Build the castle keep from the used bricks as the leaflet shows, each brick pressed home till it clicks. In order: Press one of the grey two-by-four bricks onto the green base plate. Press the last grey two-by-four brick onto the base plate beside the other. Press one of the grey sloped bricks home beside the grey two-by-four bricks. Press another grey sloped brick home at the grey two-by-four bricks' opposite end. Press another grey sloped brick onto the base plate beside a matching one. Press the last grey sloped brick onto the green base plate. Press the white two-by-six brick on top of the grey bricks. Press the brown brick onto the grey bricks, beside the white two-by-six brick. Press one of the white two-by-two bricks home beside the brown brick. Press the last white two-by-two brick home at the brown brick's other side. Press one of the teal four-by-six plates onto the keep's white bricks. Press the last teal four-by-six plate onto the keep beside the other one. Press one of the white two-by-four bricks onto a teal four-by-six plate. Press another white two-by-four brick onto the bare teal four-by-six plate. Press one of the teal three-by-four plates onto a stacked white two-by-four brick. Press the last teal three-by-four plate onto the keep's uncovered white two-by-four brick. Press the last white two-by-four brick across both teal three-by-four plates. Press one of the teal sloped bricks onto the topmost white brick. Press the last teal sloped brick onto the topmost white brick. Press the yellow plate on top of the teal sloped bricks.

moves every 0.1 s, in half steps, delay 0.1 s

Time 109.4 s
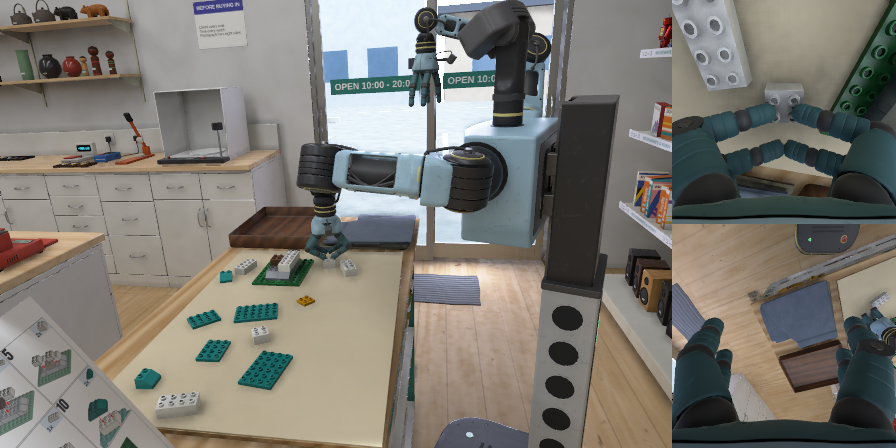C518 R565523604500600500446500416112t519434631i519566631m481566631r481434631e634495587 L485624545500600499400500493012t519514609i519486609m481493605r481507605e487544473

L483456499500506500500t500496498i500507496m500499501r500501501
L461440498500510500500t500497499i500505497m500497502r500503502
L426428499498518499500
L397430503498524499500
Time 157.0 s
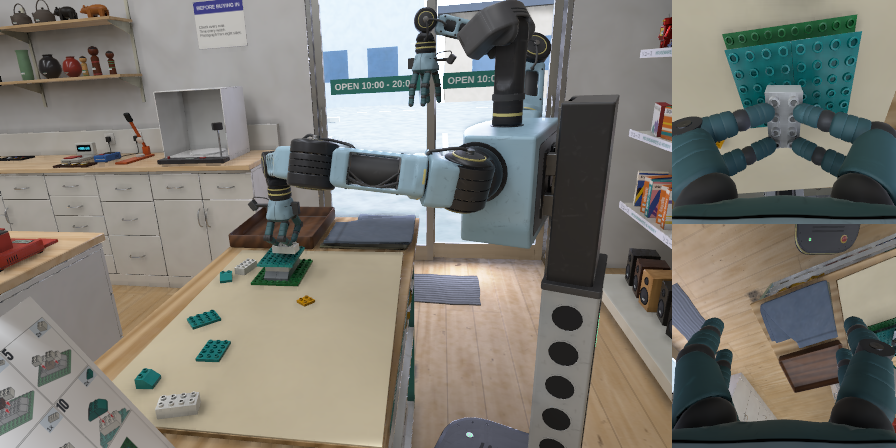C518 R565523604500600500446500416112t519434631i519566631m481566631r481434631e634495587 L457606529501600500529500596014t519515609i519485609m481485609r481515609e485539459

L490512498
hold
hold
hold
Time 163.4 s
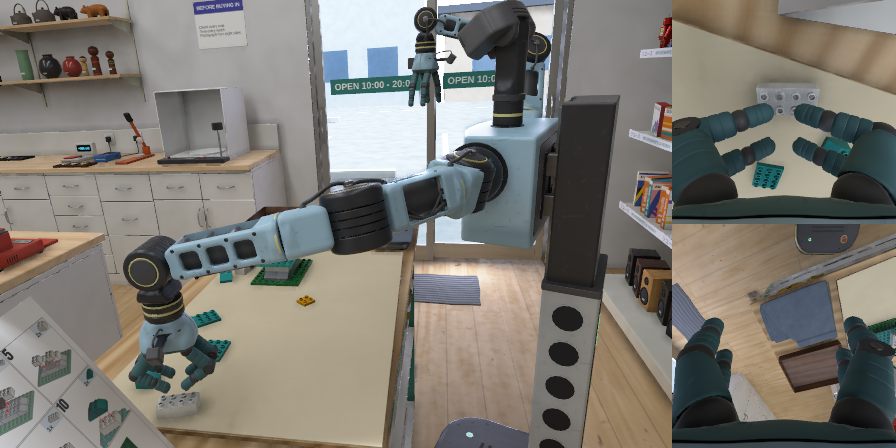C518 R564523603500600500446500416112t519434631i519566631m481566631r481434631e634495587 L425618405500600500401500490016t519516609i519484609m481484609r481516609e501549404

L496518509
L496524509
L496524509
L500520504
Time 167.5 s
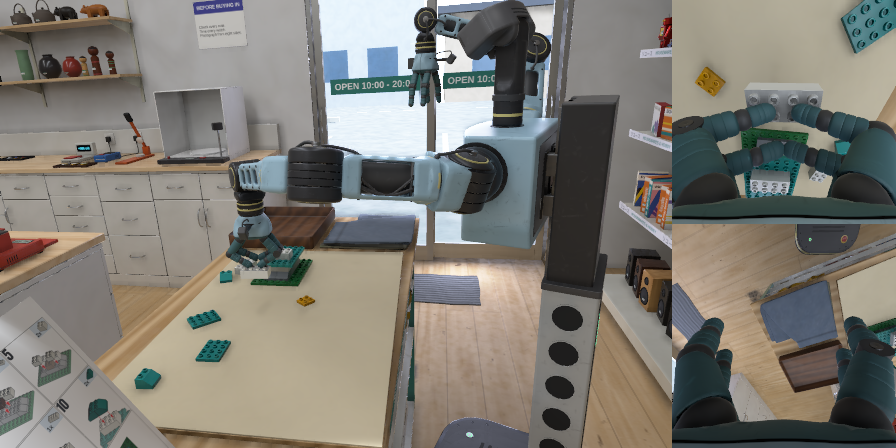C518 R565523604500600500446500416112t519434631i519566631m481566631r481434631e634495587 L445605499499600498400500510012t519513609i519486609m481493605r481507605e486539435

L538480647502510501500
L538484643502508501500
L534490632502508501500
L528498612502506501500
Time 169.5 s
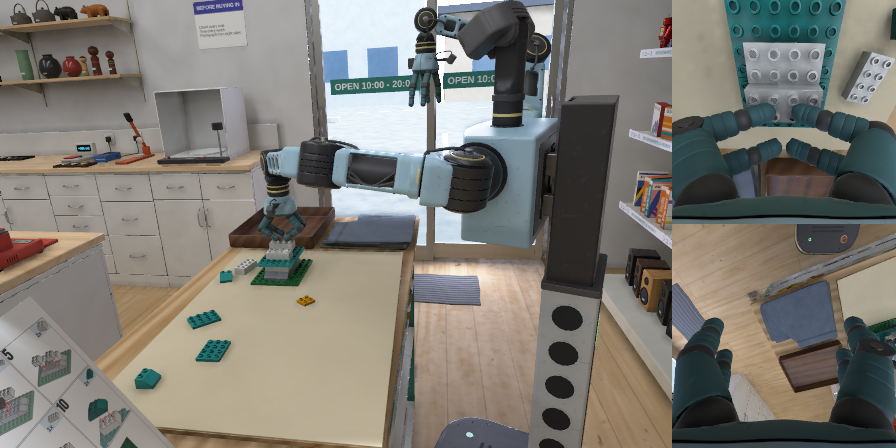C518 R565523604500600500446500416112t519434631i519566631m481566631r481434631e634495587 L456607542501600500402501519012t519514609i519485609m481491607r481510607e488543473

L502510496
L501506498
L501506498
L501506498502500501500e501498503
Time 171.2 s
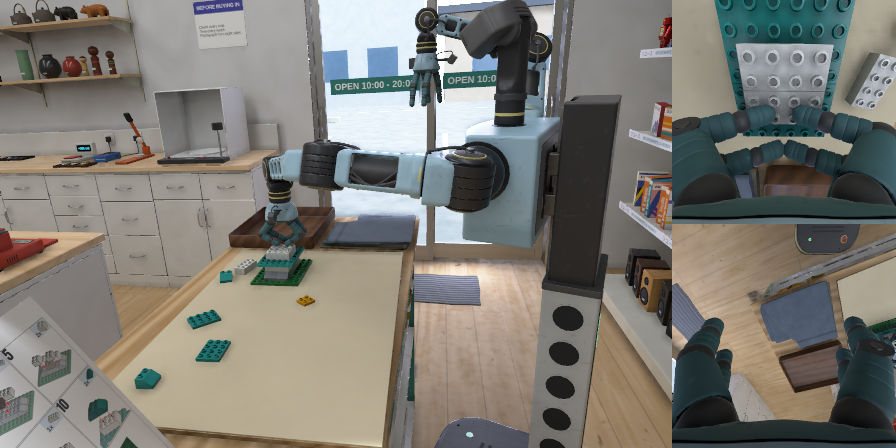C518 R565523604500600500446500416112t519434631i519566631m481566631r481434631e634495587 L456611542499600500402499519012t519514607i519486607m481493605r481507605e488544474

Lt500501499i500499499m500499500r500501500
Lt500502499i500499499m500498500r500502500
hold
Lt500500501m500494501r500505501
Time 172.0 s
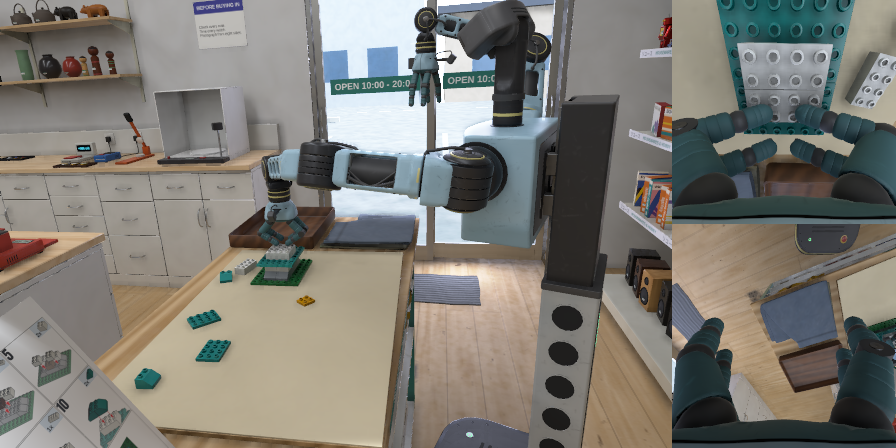C518 R565523604500600500446500416112t519434631i519566631m481566631r481434631e634495587 L456610542500600501402500519018t519517608i519483608m481485607r481515607e488543473

L502488496m500498501r500502501
L502490496i500499501
Lr500501501
hold
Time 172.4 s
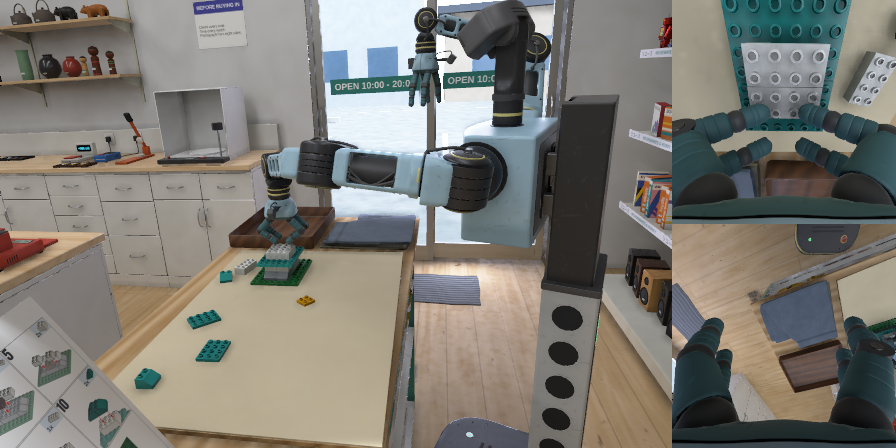C518 R565523604500600500446500416112t519434631i519566631m481566631r481434631e634495587 L456609542500600501402500519022t519519609i519481608m481481609r481519609e488542473

hold
L491492481500506500500r500499500
L480484462500512500500t500498499i500503499m500503499r500497499
L465484433500522500500t500499500i500501500m500500501r500499500
L451492409500530500500t500498499i500503499m500503499r500498499
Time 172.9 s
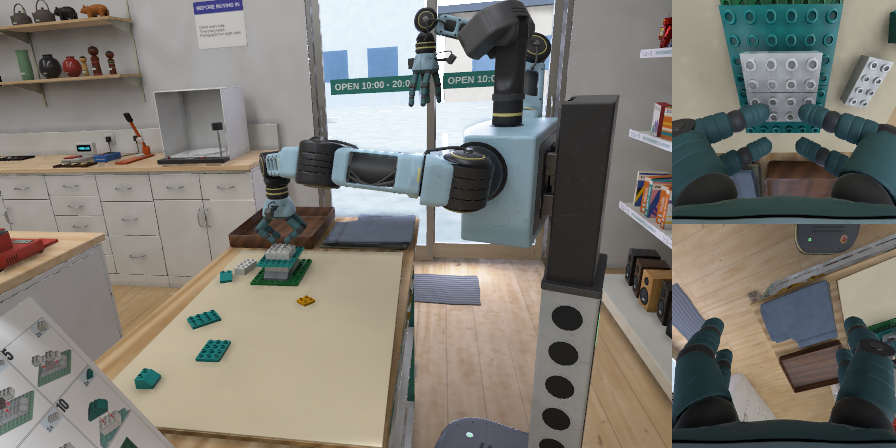C518 R565523604500600500446500416112t519434631i519566631m481566631r481434631e634495587 L454608540500600501402500522022t519519609i519481609m481481609r481518609e487542470

L443498390500536500500t500500501i500500501m500500501r500501500
L436502380500540500500
L433510377499540502500
L432520374497540501500
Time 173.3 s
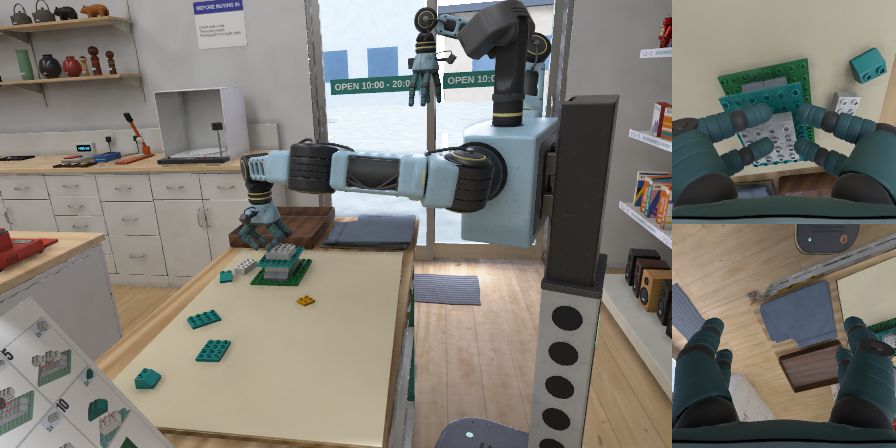C518 R565523604500600500446500416112t519434631i519566631m481566631r481434631e634495587 L443607520500600501410500544019t519518609i519482609m481482609r481518609e484542453

L434526375497542501500
L434528375498542499500
L432528376500542500500
L433530377499540502500
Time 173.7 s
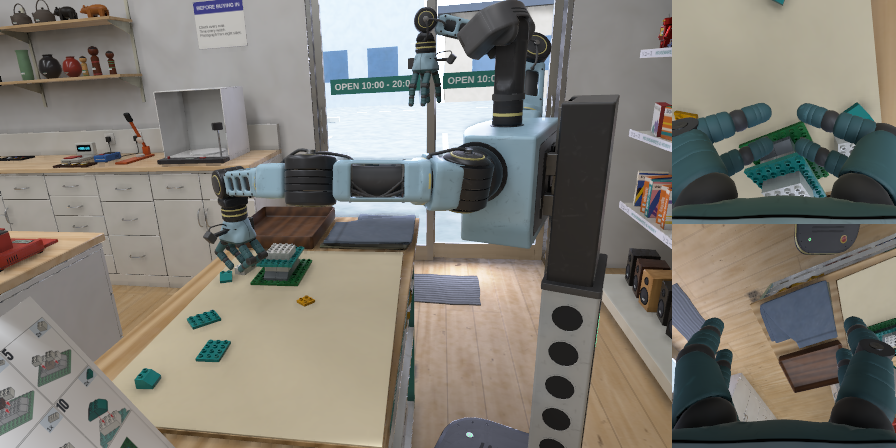C518 R565523604500600500446500416112t519434631i519566631m481566631r481434631e634495587 L432611501500600501422500563020t519518609i519482609m481482609r481518609e484544445

L439530384499538502500
L445530395499536502500
L456528418499528502500
L470526442499520502500
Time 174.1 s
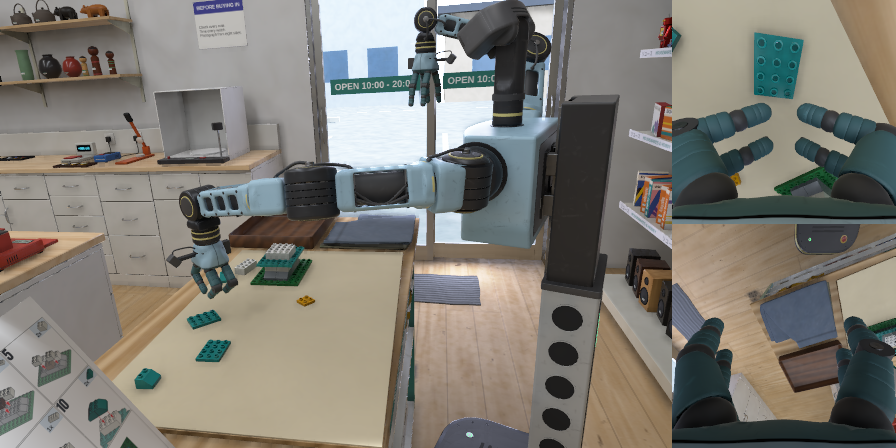C518 R565523603500600500446500416112t519434631i519566631m481566631r481434631e634495587 L421616480501600501439500580020t519518610i519482609m481482609r481518609e484548439

L485518466499512502500
hold
L500500496
hold
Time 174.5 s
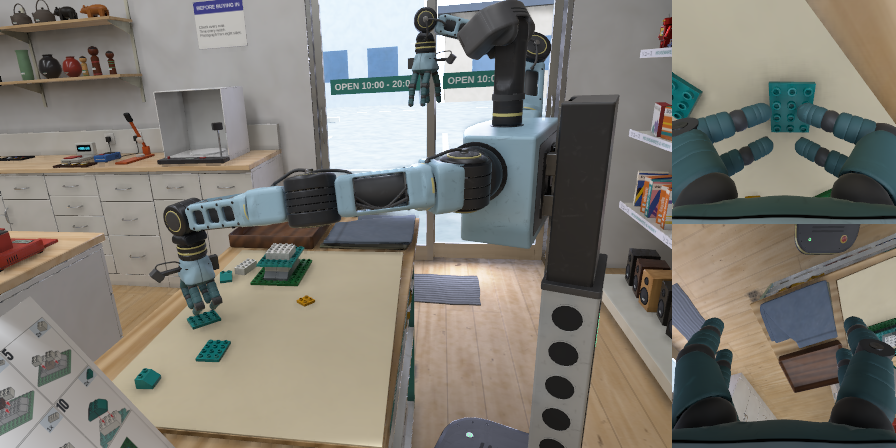C518 R564523604500600500446500416112t519434631i519566631m481566631r481434631e634495587 L417620473501600500447500585020t519518610i519482609m481482609r481518609e484551439

hold
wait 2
L504498502
L503498503
hold
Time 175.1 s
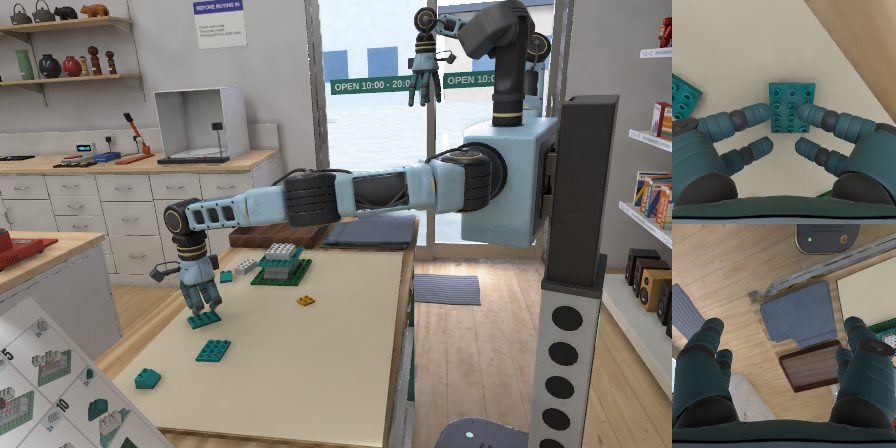C518 R565523604500600500446500416112t519434631i519566631m481566631r481434631e634495587 L417620473500600500447500585020t519518610i519482609m481482609r481518609e484551439

hold
hold
L504510500
L504520500
L504528500
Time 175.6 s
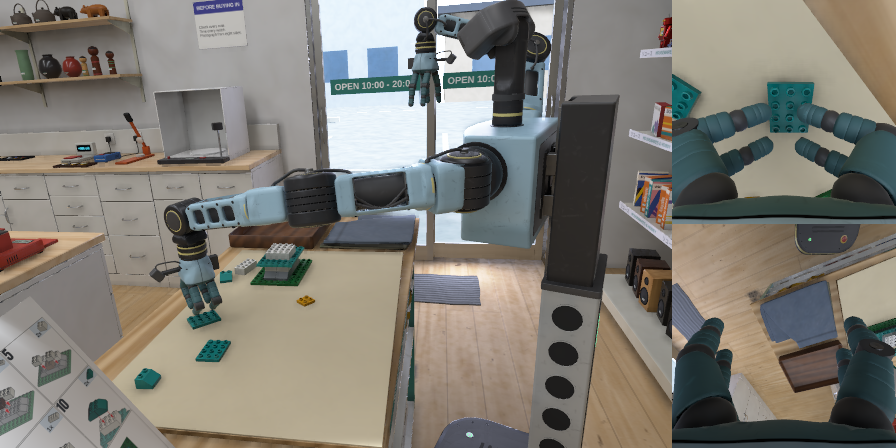C518 R565523604500600500446500416112t519434631i519566631m481566631r481434631e634495587 L417620473500600500447500585020t519518610i519482609m481482609r481518609e484551439

L503528499
L503522499
L503516499
hold
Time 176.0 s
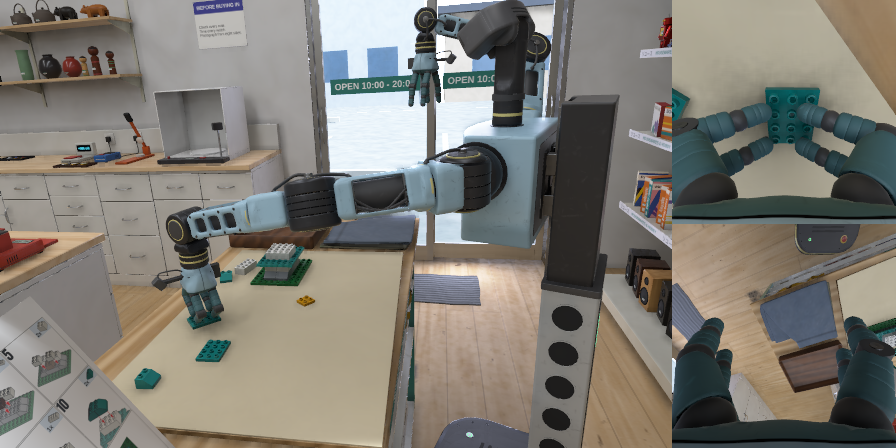C518 R564523604500600500446500416112t519434631i519566631m481566631r481434631e634495587 L417625473500600500447500585020t519518610i519482609m481482609r481518609e484553440

hold
Lt500501500
Lt500495500i500505499m500505499r500495500
Li500505500m500505500
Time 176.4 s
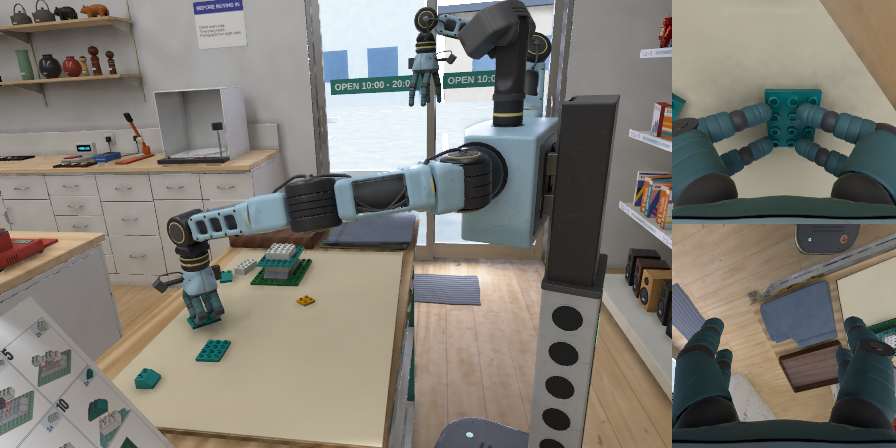C518 R565523604500600500446500416112t519434631i519566631m481566631r481434631e634495587 L417626473500600500447500585018t519517609i519483609m481483609r481517608e484554440

Li500505500m500505500
Lt500500499i500501499m500501499r500500501
Lt500498498i500504497m500504497r500497498
Lt500495496i500507495m500507495r500493495
L502500501t500494496i500509494m500508494r500491494
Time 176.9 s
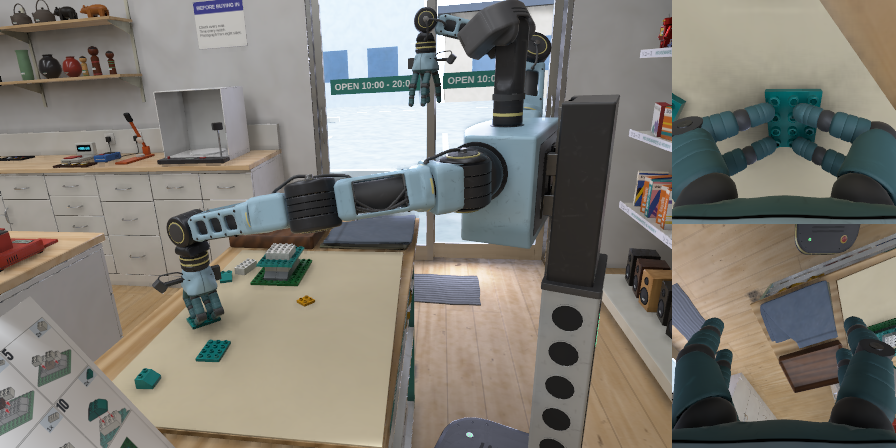C518 R565523604500600500446500416112t519434631i519566631m481566631r481434631e634495587 L417626473500600500447500585014t519515609i519485609m481485609r481516609e484554440

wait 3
L503490499
L504478502e501482498
L512462517499506502500
L526450539500512500500
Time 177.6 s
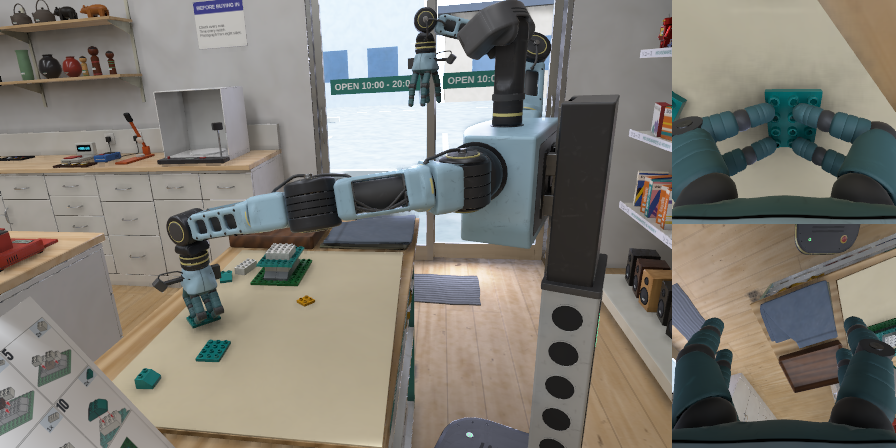C518 R564523604500600500446500416112t519434631i519566631m481566631r481434631e634495587 L417624473500600500447500585014t519515609i519485609m481485609r481516609e484551439

L545444569500524500500
L559444596500532500500
L572444617500540500500
L577442628500544500500
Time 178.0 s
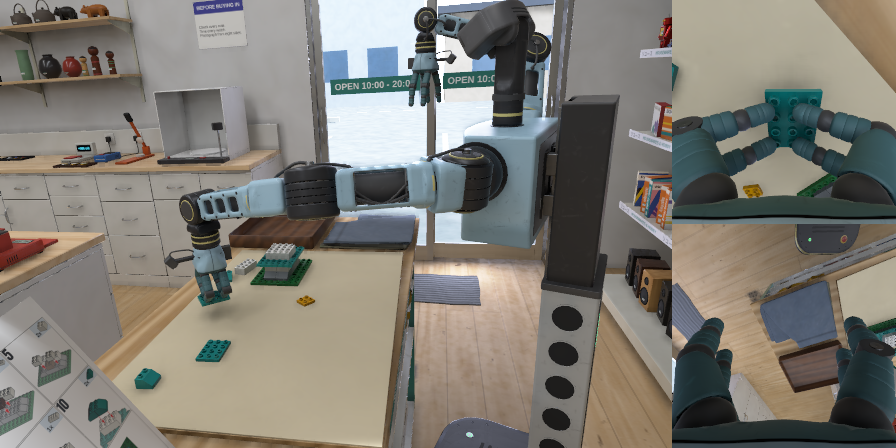C518 R565523603500600500446500416112t519434631i519566631m481566631r481434631e634495587 L423616484499600500458500591014t519515609i519485609m481485609r481515609e484547439

L581442634501546498500
L583444635501546498500
L583462635501546498500
L583480635500546500500
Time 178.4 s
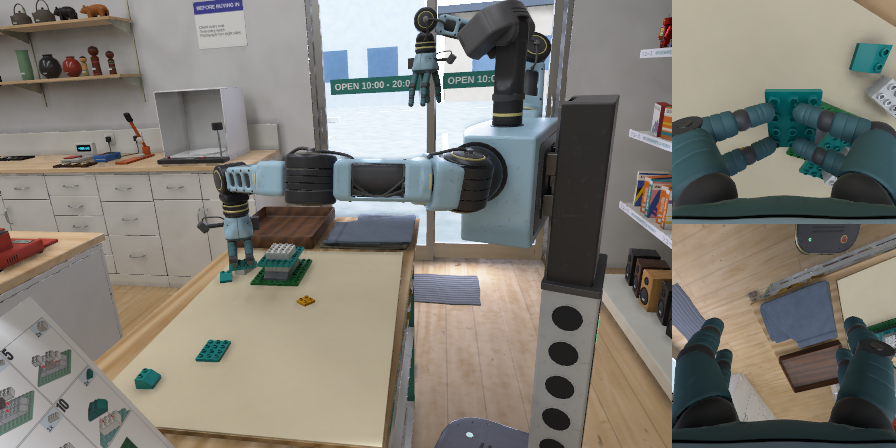C518 R565523604500600500446500416112t519434631i519566631m481566631r481434631e634495587 L436606507499600500484500599014t519515609i519485609m481485609r481515609e484543446

L578494626500544500500e508492592
L571498614501540498500
L556502590503530499500
L540506562503522499500
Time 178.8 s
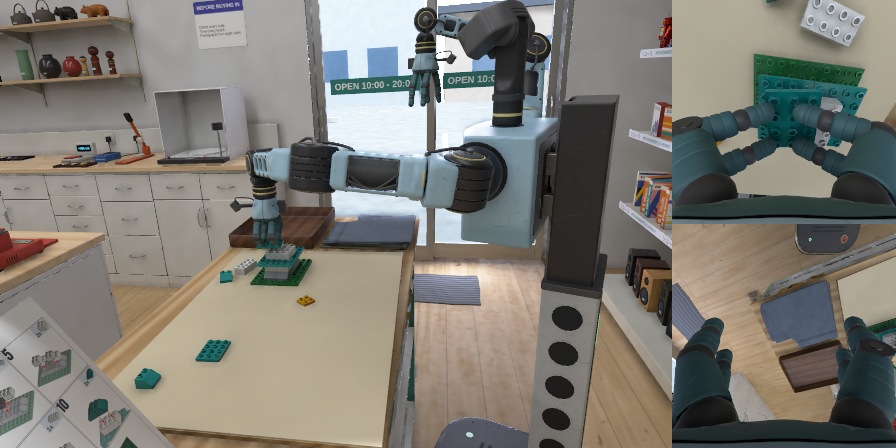C518 R565523604500600500446500416112t519434631i519566631m481566631r481434631e634495587 L451604532500600499513501599014t519515609i519485609m481485609r481515609e485541465

L523510532
L509510513500506500500
L504508502
hold
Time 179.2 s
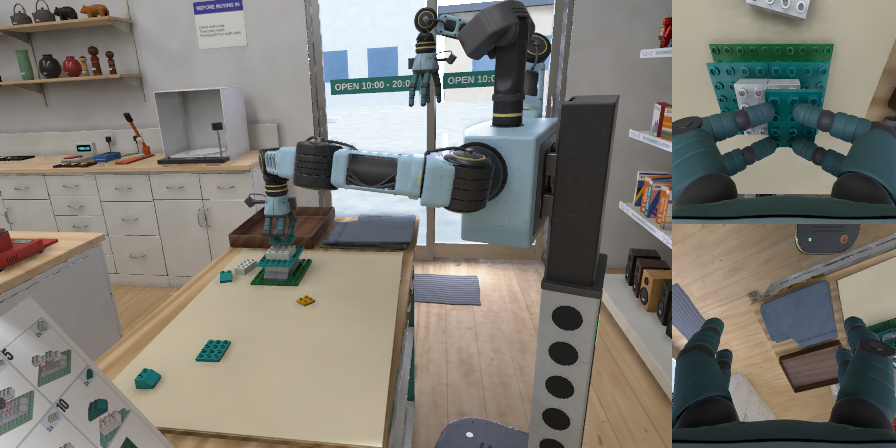C518 R565523604500600500446500416112t519434631i519566631m481566631r481434631e634495587 L455606538500600500521500598014t519515609i519485609m481485609r481515609e486542468

L502500496502500501500
hold
hold
L501498498
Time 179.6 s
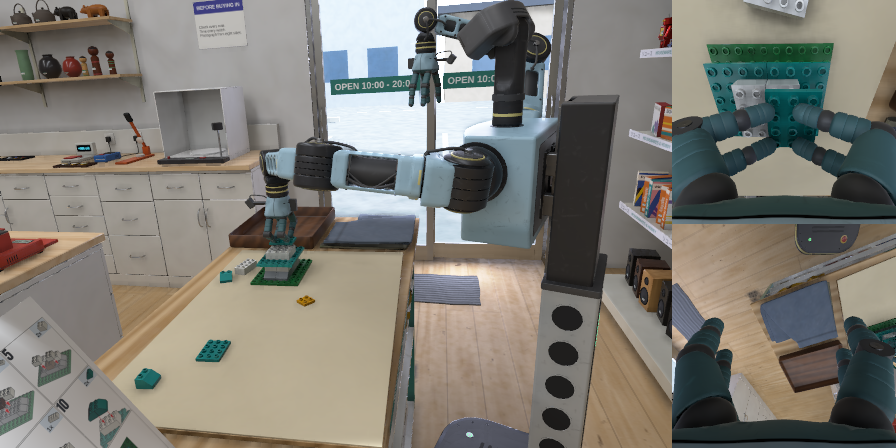C518 R565523604500600500446500416112t519434631i519566631m481566631r481434631e634495587 L455606538500600500521500598014t519515609i519485609m481485609r481515609e486542468

hold
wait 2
L500500496
hold
hold
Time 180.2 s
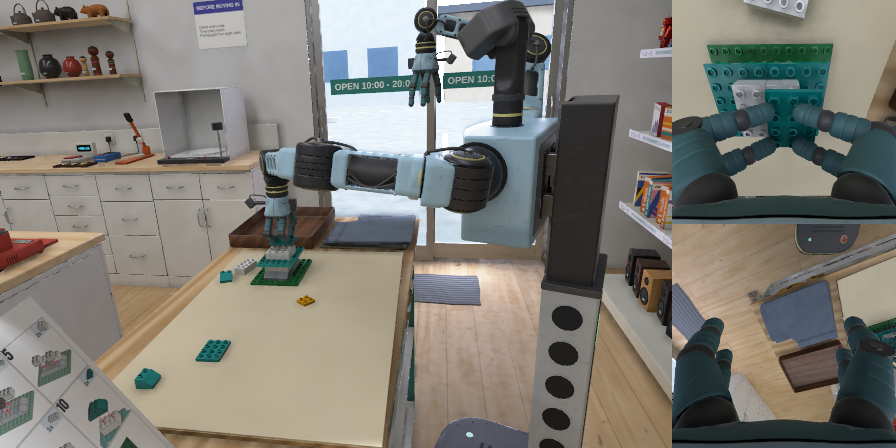C518 R565523604500600500446500416112t519434631i519566631m481566631r481434631e634495587 L455606538500600500521500598014t519515609i519485609m481485609r481515609e486542468

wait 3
L501500498
L501502498t500495497m500508495r500491493
L503504499
L503506499
hold
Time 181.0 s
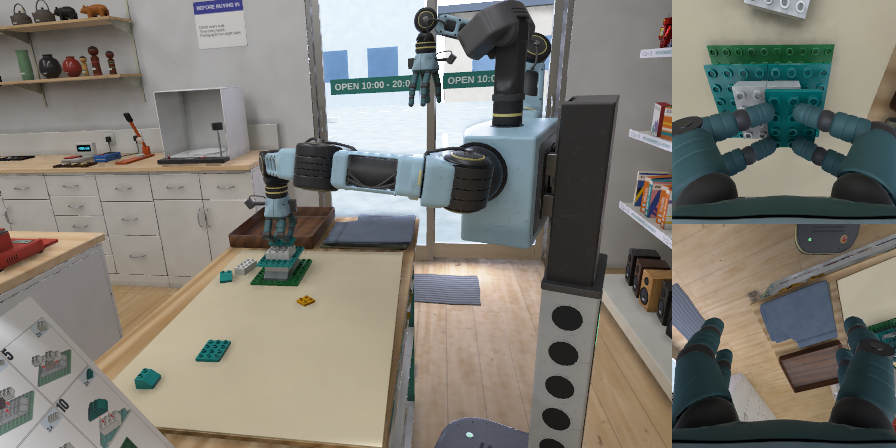C518 R565523604500600500446500416112t519434631i519566631m481566631r481434631e634495587 L455607538500600500521500598014t519515609i519485609m481485609r481515609e486542468

L502506496
L502508496
L502510496
L502516496
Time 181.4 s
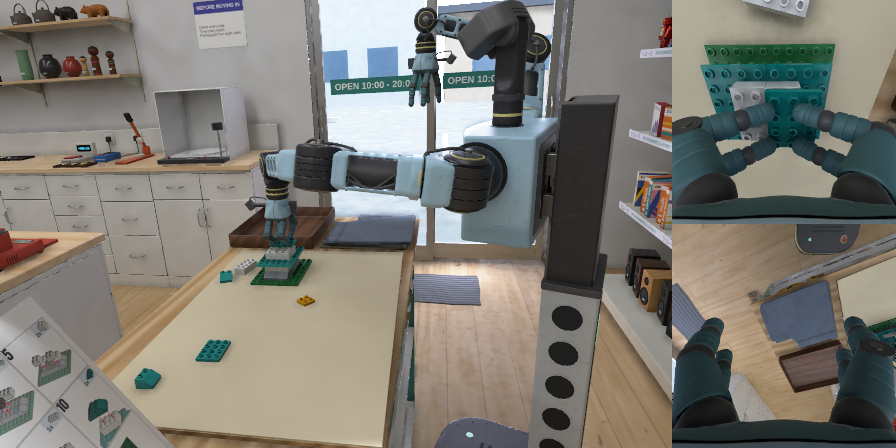C518 R565523604500600500446500416112t519434631i519566631m481566631r481434631e634495587 L455608538499600500521500598014t519515609i519485609m481485609r481516609e486543468

L502522496
L502526496
L500530496
L500532496r500492496
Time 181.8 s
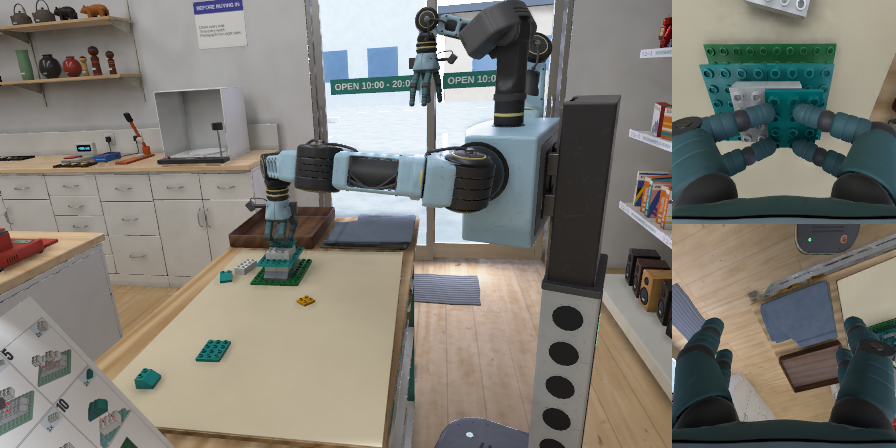C518 R565523604500600500446500416112t519434631i519566631m481566631r481434631e634495587 L455609538499600501521500598013t519515608i519485609m481485608r481516608e486543468

hold
L500528496498500499500
hold
hold
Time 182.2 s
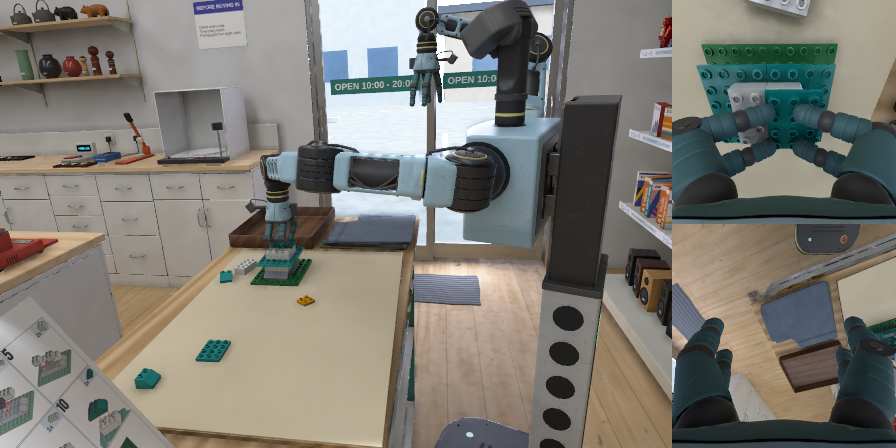C518 R565523604500600500446500416112t519434631i519566631m481566631r481434631e634495587 L455609538499600501521500598013t519515608i519485608m481485607r481516607e486544469

L500510496
L499498497t500496498i500506497m500506498r500494498
L501496498t500499499i500502499m500502499r500498499
L501494498t500501500i500499500m500499500r500501500
L502492496t500503500i500497500m500497500r500503500
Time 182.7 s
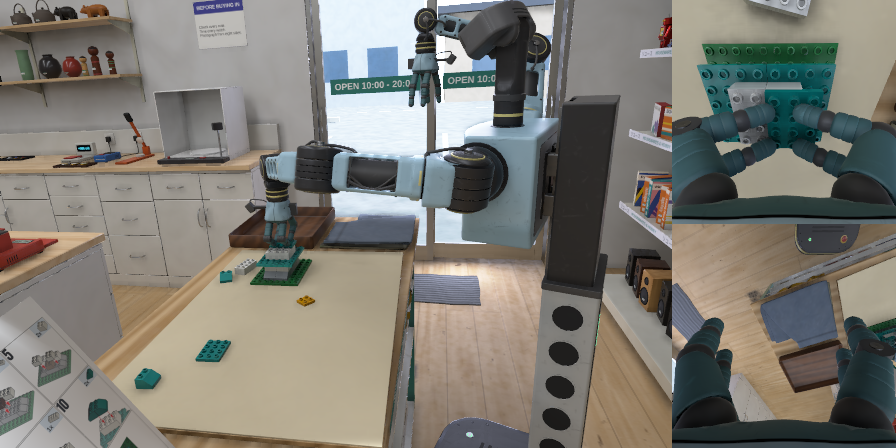C518 R564523604500600500446500416112t519434631i519566631m481566631r481434631e634495587 L455609538500600500521500598014t519515608i519485608m481485608r481516607e486544469

L502490496t500505500i500495500m500495500r500505500
L502488496t500505500i500495500r500503500
L501488498m500496501r500503501
Lt500502501
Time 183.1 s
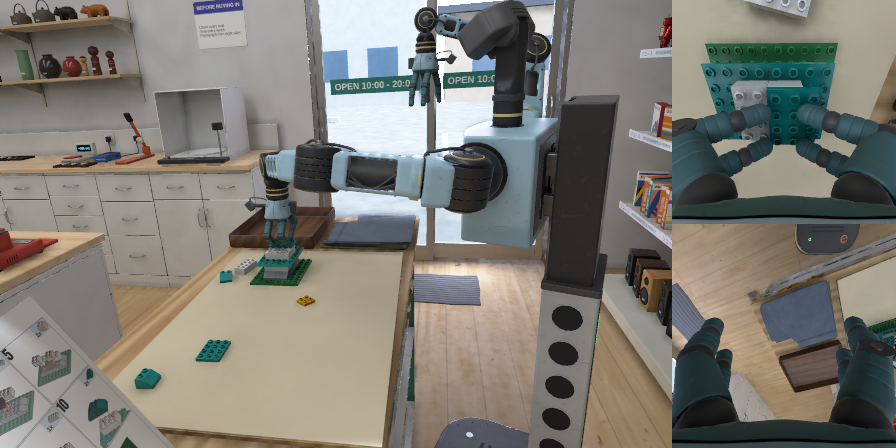C518 R565523604500600500446500416112t519434631i519566631m481566631r481434631e634495587 L455608538499600500521500598022t519519608i519481608m481481608r481520608e486543468

Li500499501
L503498499r500501501
hold
Li500499500
L501498494t500495500i500505500m500505500r500495500
L497492477
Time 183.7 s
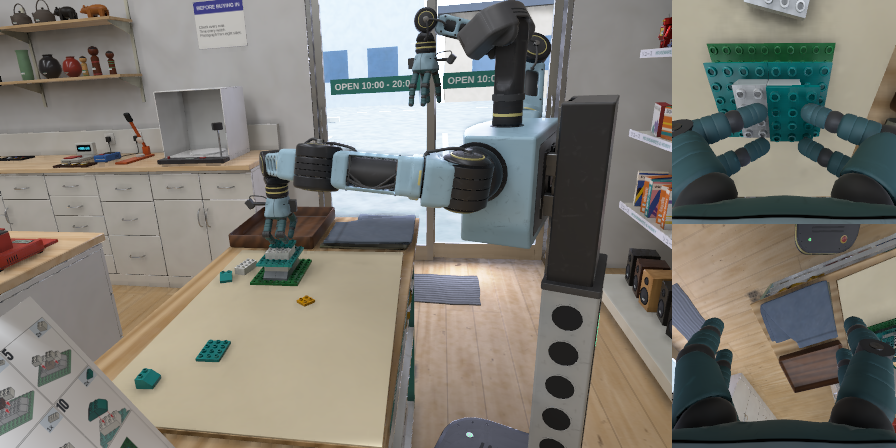C518 R565523604500600500446500416112t519434631i519566631m481566631r481434631e634495587 L455607538500600500521500598026t519521609i519479609m481479609r481521609e486543468

L490486454t500499500i500501500m500501500r500499500
L483488422500498500500t500498499i500503499m500503499r500497499
L476494394t500499500i500501500m500500501r500500501
L471506372t500497499i500504499m500503499r500497499
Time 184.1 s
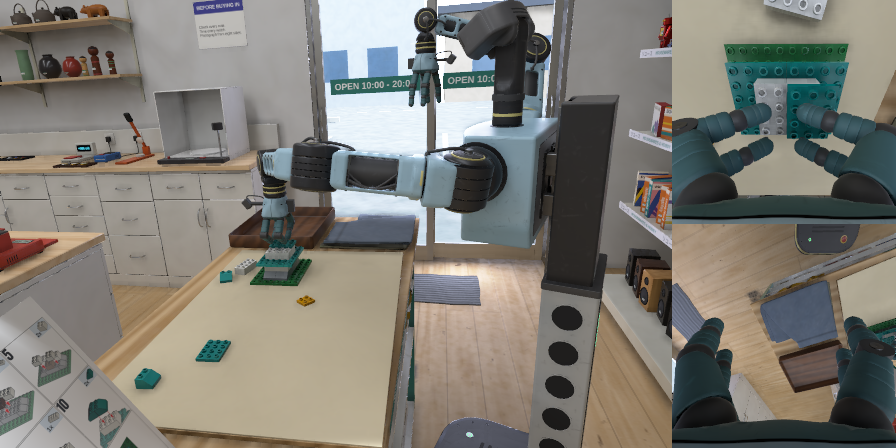C518 R565523604500600500446500416112t519434631i519566631m481566631r481434631e634495587 L453605531499600500520500598019t519518609i519482609m481482609r481518609e485541461

L466514359501498498500t500496498i500506497m500505497r500494497
L464518353t500500501i500500501m500501500r500499500
L465520352498496499500t500501501i500498501m500499501e518506389
L468522351498496499500
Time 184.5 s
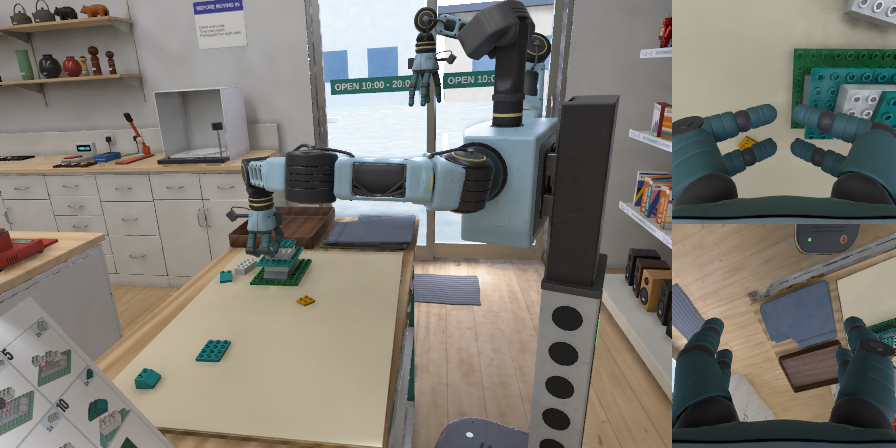C518 R565523604500600500446500416112t519434631i519566631m481566631r481434631e634495587 L448607508499600501519499598011t519514608i519487608m481486607r481514607e484542441

L468522351
L467524353
L467524353498498499500
L467526353498496499500
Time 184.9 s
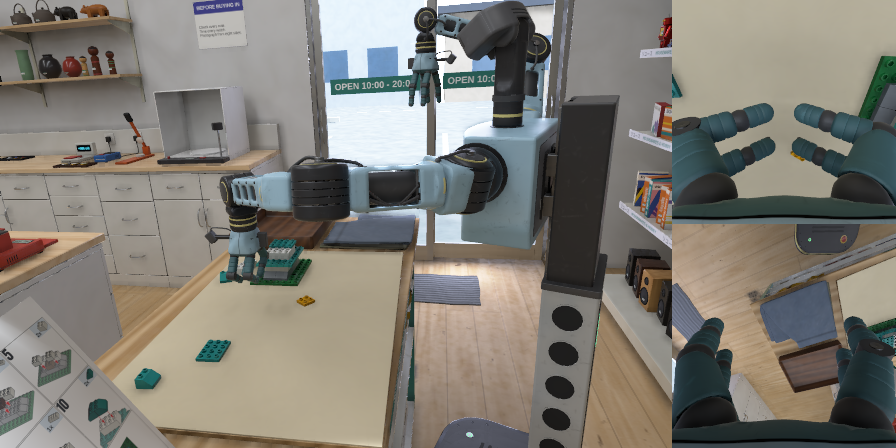C518 R565523604500600500446500416112t519434631i519566631m481566631r481434631e634496587 L441611482500600501518499598016t519516609i519484609m481484609r481515609e489544423

L468526355
L471526363
L473526377497498501500
L479524402
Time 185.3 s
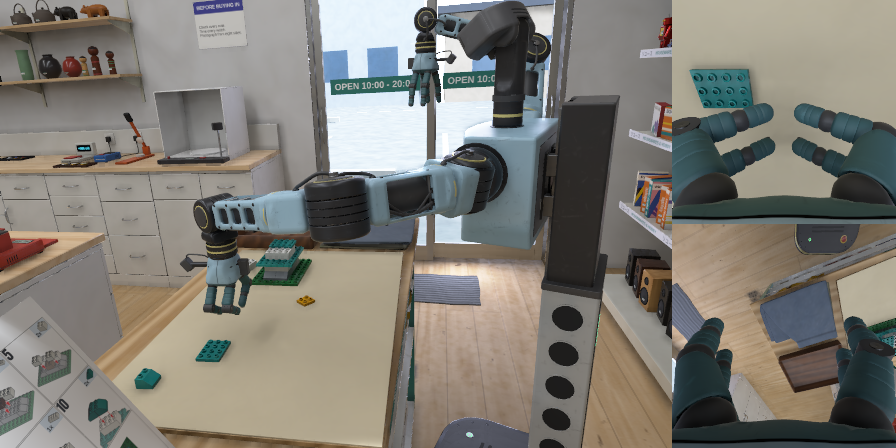C518 R565523603500600500446500416112t519434631i519566631m481566631r481434631e634496587 L435616457500600501516499599016t519516609i519484609m481484609r481516609e495548411

L484524429
L492516461
L497506483
hold
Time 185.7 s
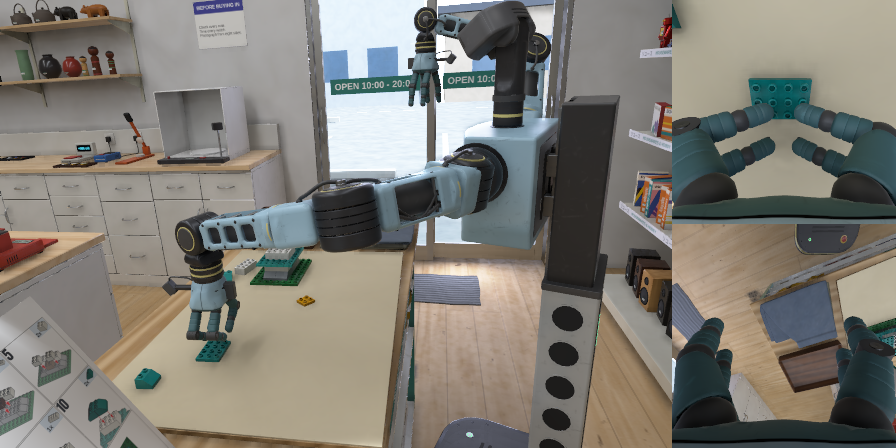C518 R564523603500600500446500416112t519434631i519566631m481566631r481434631e634496587 L432620443500600500515500599016t519516609i519484609m481484609r481516609e498549407

L503498499
hold
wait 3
L503498503
hold
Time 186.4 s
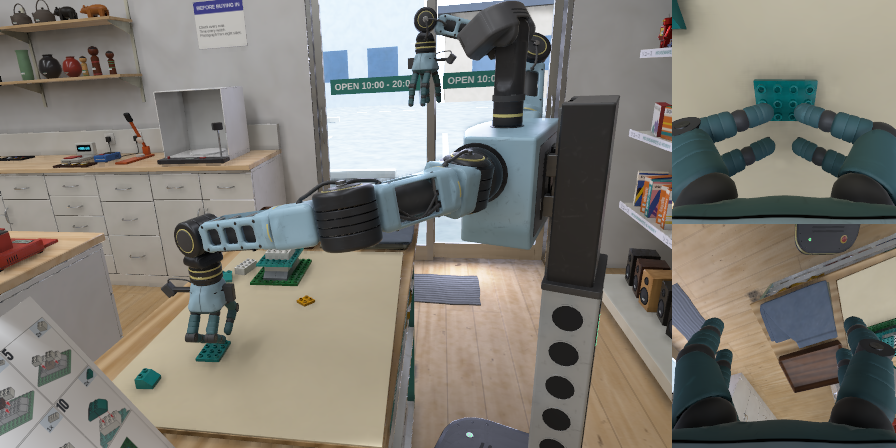C518 R564523603500600500446500416112t519434631i519566631m481566631r481434631e634496587 L432620442500600500515500599016t519516609i519484609m481484609r481516609e498550407

hold
hold
hold
L503510499
L504520500500498500500e497498503
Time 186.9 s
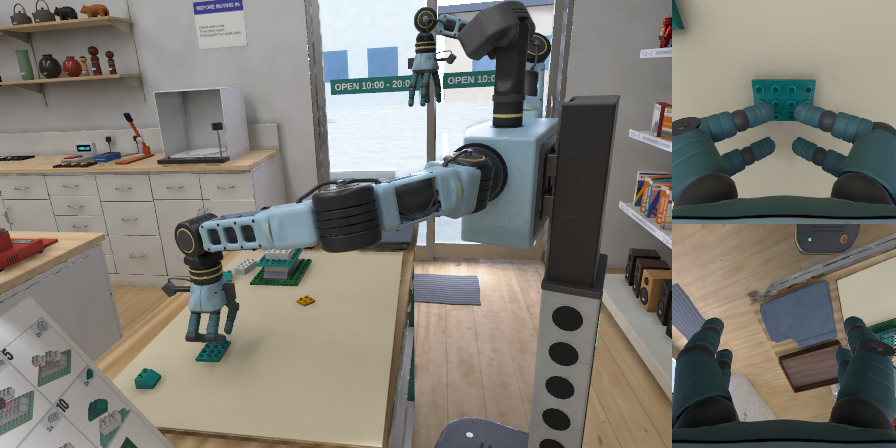C518 R564523603500600500446500416112t519434631i519566631m481566631r481434631e634496587 L432620442500600500515500599016t519516609i519484609m481484609r481516609e498550407

L504526500e496500505
L502526501e496502505
L502522501e496504505
L502516501e496502505
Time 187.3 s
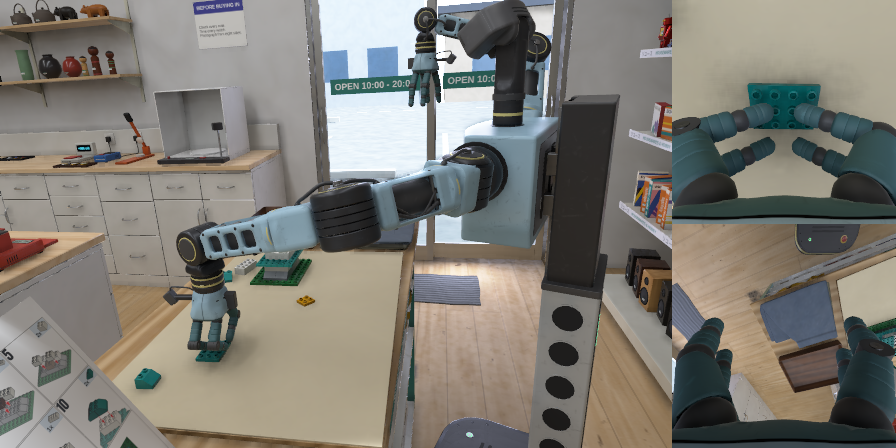C518 R565523603500600500446500416112t519434631i519566631m481566631r481434631e634495587 L432626442500600500514500599016t519516609i519484609m481484609r481516609e497550408

L502508501e499500502
Le499498502
hold
Lt500495500i500505500m500505500r500495500
